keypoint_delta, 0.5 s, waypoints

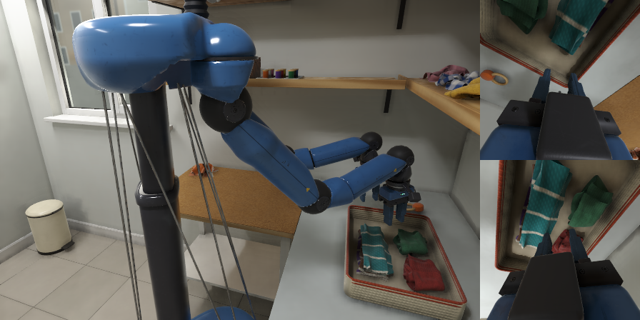R 507 530 841, 10 99 3, 96 -10 26, 37. L 489 530 1000, 10 99 0, -99 10 2, 37. Base. Camera 1460, -1 35 94, 100 2 0

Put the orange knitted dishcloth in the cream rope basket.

R499499500500501500500501500 L499500501500499499500499499 B470527667
